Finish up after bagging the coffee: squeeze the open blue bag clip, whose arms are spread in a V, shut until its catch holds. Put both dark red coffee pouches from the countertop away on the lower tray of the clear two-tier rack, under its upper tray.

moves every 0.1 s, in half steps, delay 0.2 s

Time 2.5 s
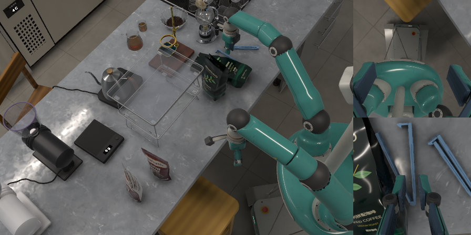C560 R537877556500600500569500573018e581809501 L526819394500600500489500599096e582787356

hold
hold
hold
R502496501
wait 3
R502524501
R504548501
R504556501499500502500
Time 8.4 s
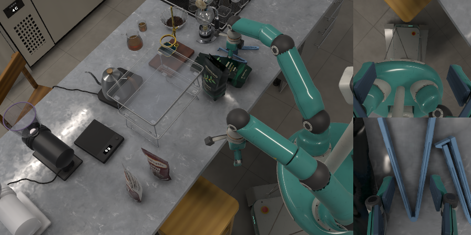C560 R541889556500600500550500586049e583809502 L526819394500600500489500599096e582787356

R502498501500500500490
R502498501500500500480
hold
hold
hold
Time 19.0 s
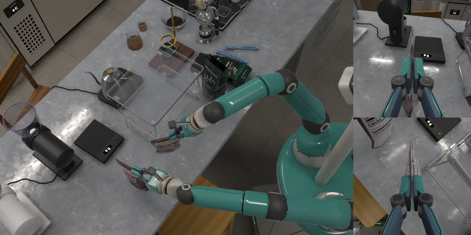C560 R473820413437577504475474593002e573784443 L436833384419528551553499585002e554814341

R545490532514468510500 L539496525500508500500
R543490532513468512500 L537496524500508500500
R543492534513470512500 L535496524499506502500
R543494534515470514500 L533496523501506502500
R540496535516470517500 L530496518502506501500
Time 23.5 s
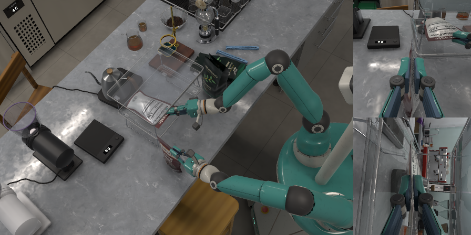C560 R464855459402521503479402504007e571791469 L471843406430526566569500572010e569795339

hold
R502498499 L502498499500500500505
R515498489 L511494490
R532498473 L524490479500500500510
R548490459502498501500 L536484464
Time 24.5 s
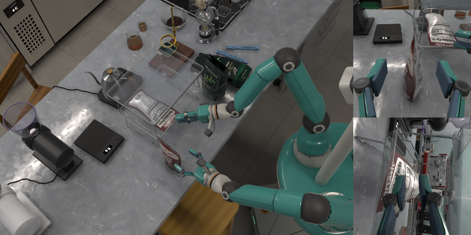C560 R476851447403524497476403500019e578786467 L482839394430526566569500573073e578789331

R500468469511474482500 L545476414
R500470469511476480507 L540476409
R497470470514476479500 L534476408
R495468470516478479504 L530478409
R492468467518482480500 L522480415
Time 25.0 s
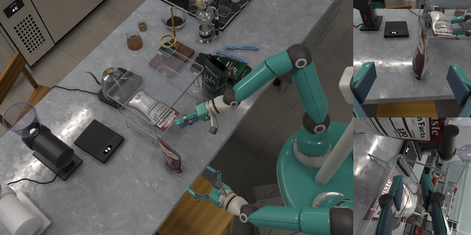C560 R477843437412542478461409484026e587782466 L494833371430526566569500573096e594783318

R491470465520484478504 L517480420
R490474466522488477500 L512482431
R490476468524492477503 L509486442
R488476468528494480500 L507492467
R488476468528496480504 L502496486
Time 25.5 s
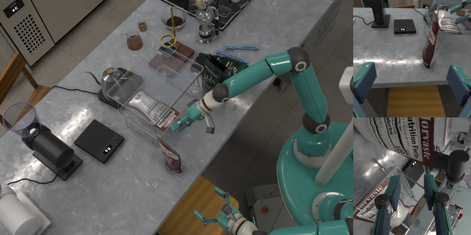C560 R474836429426563476448424461035e585781463 L499828350430526566569500573096e604782311

R490478468527498482500
R492480467529498483504
R494480467531500483500
R494482467531502485500 L502496501
R496484468531502485500
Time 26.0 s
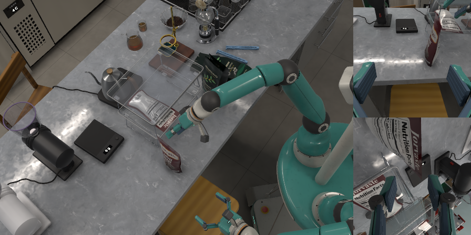C560 R471830420440579493438448442045e574784452 L499828347430526566569500573096e605782310

R498484468531502485500
R500486469532502488500
R502488469532502488500
R503492472532502490500 L502498501
R504496476529502491500
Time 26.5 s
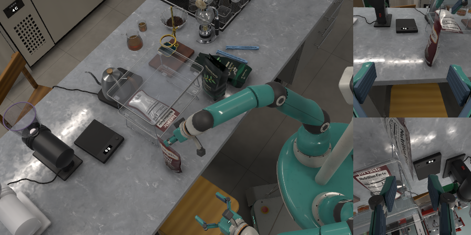C560 R470826411451585519431475431045e562792434 L499828347430526566569500573096e605782310

R505502483527502492500
R503510488524502494500
R496518499517502496500
R489524510
R489518512
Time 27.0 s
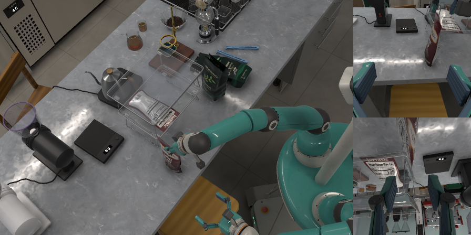C560 R471828406458581540429498429045e554804416 L499828347430526566569500573096e605782310

R496506507500500500500
hold
hold
R491516512500498500500
R481536526500496500500
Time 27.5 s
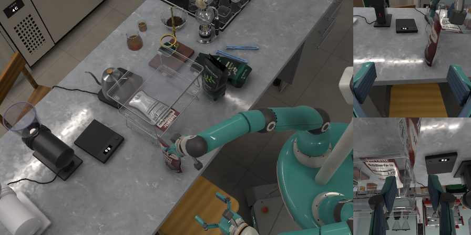C560 R469831407459581542429500430045e553806416 L499828347430526566569500573096e605782310

R477542527
R480536522
R488524513
R494512509
hold
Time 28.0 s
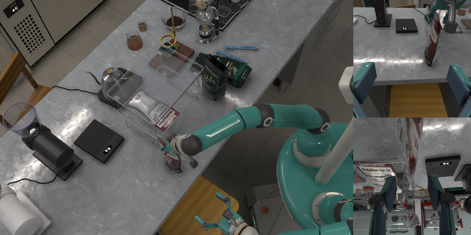C560 R464841413458581541430500428045e552805421 L499828347430526566569500573096e605782310

hold
R502498499500500500460
R502498501500500500460
R502496501500500500460
R502496501500500500460
R500498500500500500469
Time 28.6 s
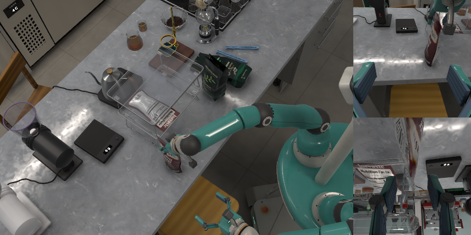C560 R463842413458581541430500428042e551806422 L499828347430526566569500573096e605782310

hold
hold
hold
R502492501
R504472501
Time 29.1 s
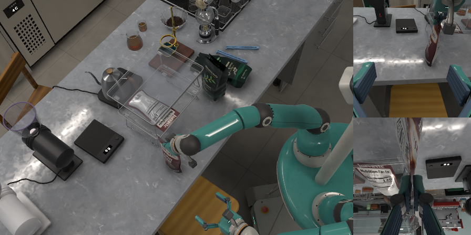C560 R463842413458581541430500428002e551806422 L499828347430526566569500573096e605782310

R508448500499502502500
R518436503500512508500
R530438506502522515500
R537448510503528519500
R541462511503530519500
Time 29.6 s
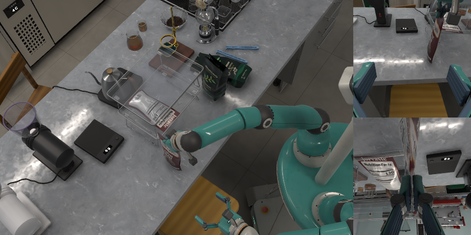C560 R465834414458580542428498431002e552806420 L499828347430526566569500573096e605782310

R543472511503532519500
R545476512503530521500
R546480514501528521500
R549482517500528523500
R551486519502530523500
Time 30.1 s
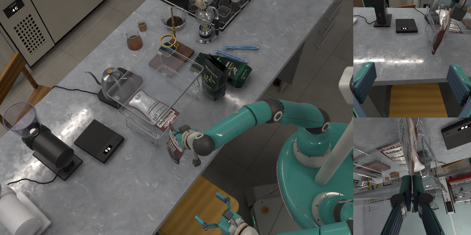C560 R475824417457570557413485453002e560796422 L499828347430526566569500573096e605782310

R551488519502528523500
R551490519502528523500
R550492521502526525500
R552494524502526525500
R552496524502526525500
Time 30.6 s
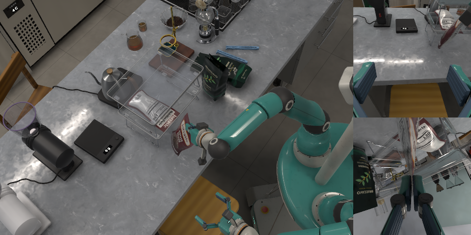C560 R490822422459558571410463478002e569787428 L499828347430526566569500573096e605782310

R549498527503526528500
R548500529503524528500
R546500529503524528500
R544502528501524527500
R537502526502520523500
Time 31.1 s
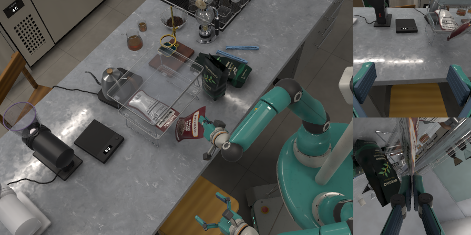C560 R501822429463547580417444495002e574784432 L499828347430526566569500573096e605782310

R529502524503516519500
R517500515503510513500
hold
hold
hold
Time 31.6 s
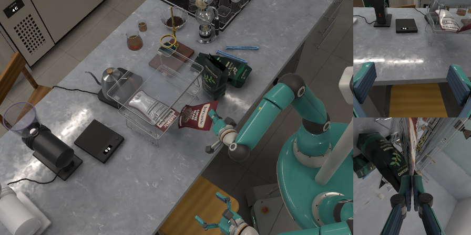C560 R510823435468539586430429506002e577782435 L499828347430526566569500573096e605782310

hold
hold
R513502512503506513500
R522508526504514524500
R527514538505518528500
R524518541505520530500
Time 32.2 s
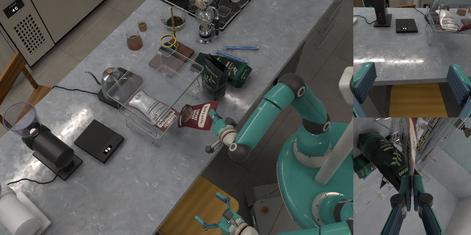C560 R511824436468537587432427507002e577782436 L499828347430526566569500573096e605782310

R515524547504520532500
R501530552504518532500
R481542559504514532500
R463552565506510534500
R448554565506506533500
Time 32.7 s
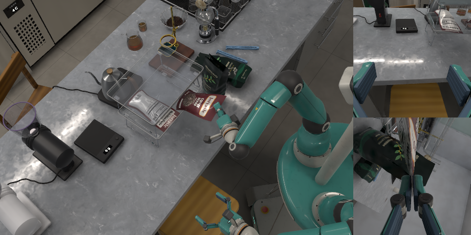C560 R515831448475526593457411513002e575783439 L499828347430526566569500573096e605782310

R438548565507504531500
R432542565506502524500
R432538563505500520500
R436534556501498513500
R442528547
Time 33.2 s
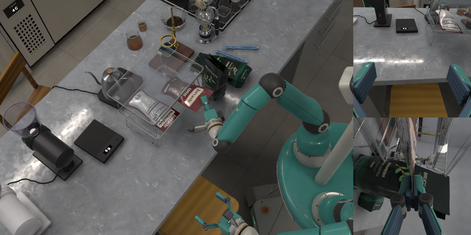C560 R500845466476514596483402510002e561793444 L499828347430526566569500573096e605782310

R451520539498498501500
R459516531499498498500
R467512524499498498500
R477510519499500498500
R487504509
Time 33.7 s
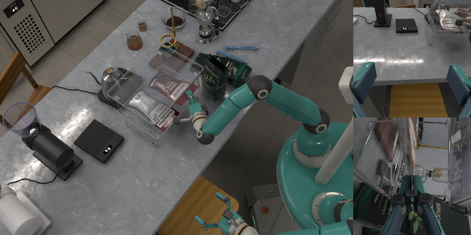C560 R486853479475515596486402511002e552801449 L499828347430526566569500573096e605782310

R498500501500500500513
hold
hold
hold
hold
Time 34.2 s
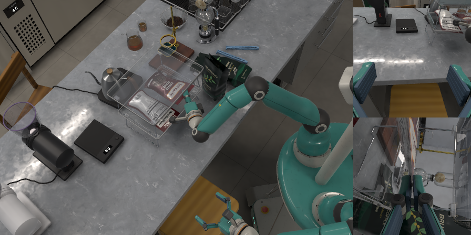C560 R482855481475517595484402513002e551804450 L499828347430526566569500573096e605782310

hold
R504496499
R518496488
R534496474
R552490460
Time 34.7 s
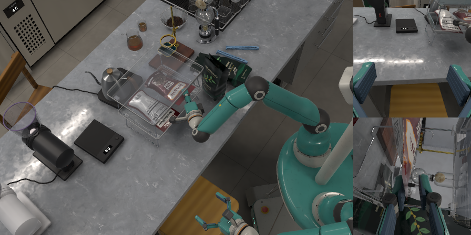C560 R482855481475516595484402513019e551804450 L499828347430526566569500573096e605782310

R562482452500500500540
R564476451500500500540
R562470452500500500540
R551472462500502500540
R536476472500502500540
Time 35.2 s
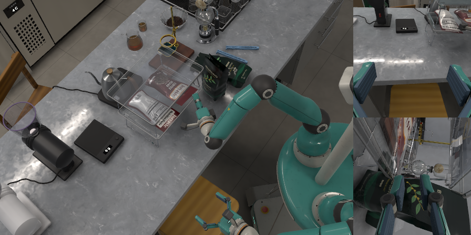C560 R496852470474516595484402512027e557796446 L499828347430526566569500573096e605782310

R520486485500502500540
R507494496500500500529
R502498501500500500500
hold
hold
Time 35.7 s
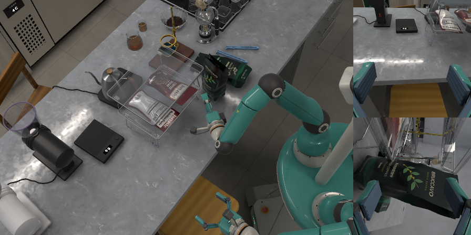C560 R504848464474516595485402512094e562792443 L499828347430526566569500573096e605782310

hold
hold
hold
R500498500
R499498498
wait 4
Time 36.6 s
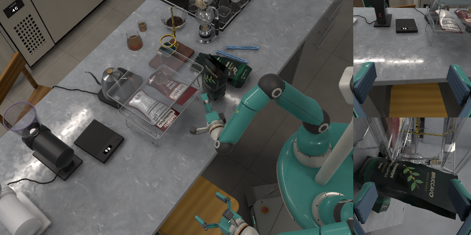C560 R503848464474516595484402513096e562792443 L499828347430526566569500573096e605782310

hold
hold
hold
hold
hold
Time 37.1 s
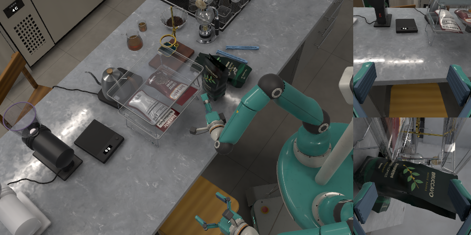C560 R503848464474516595484402513096e562792443 L499828347430526566569500573096e605782310

hold
hold
hold
hold
hold
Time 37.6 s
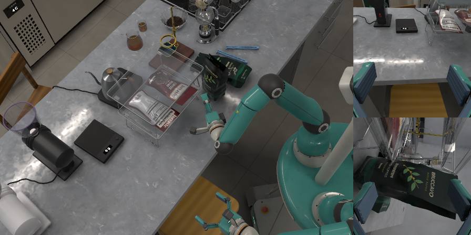C560 R503848464474516595484402513096e562792443 L499828347430526566569500573096e605782310

done
